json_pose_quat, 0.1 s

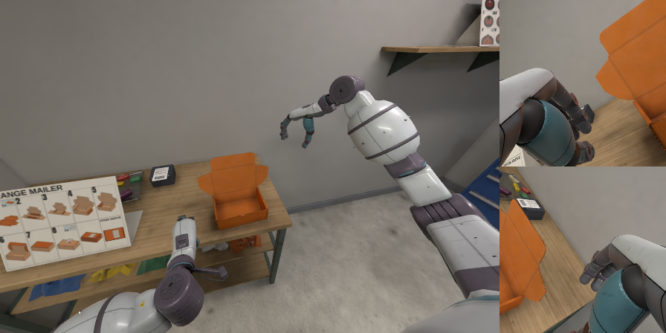R 714 -372 1198, 6 5 -100, 82 56 8, 76, tips 21 10 153, 30 106 155, 6 106 155. L 535 92 982, 61 6 -79, -79 -7 -61, 13, tips 21 -42 153, 30 -75 155, 6 -75 155. Base. Head -15 37. Camera 147 -24 1535, 77 -21 -60, -26 -97 0
{"right": {"position": [0.714, -0.372, 1.198], "rotation": [0.015, 0.468, 0.883, 0.039], "gripper": 0.076, "thumb": [0.021, 0.010, 0.153], "index": [0.030, 0.106, 0.155], "middle": [0.006, 0.106, 0.155]}, "left": {"position": [0.535, 0.092, 0.982], "rotation": [0.242, -0.700, 0.637, -0.216], "gripper": 0.013, "thumb": [0.021, -0.042, 0.153], "index": [0.030, -0.075, 0.155], "middle": [0.006, -0.075, 0.155]}, "base": [0.000, 0.000, 0.000], "head": [-0.263, 0.645]}

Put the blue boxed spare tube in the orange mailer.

{"right": {"position": [0.714, -0.371, 1.197], "rotation": [0.015, 0.468, 0.883, 0.038], "thumb": [0.022, 0.010, 0.153], "index": [0.030, 0.107, 0.155]}, "left": {"position": [0.535, 0.093, 0.982], "thumb": [0.021, -0.041, 0.154], "index": [0.030, -0.075, 0.154]}, "base": [0.017, 0.022, 0.033]}
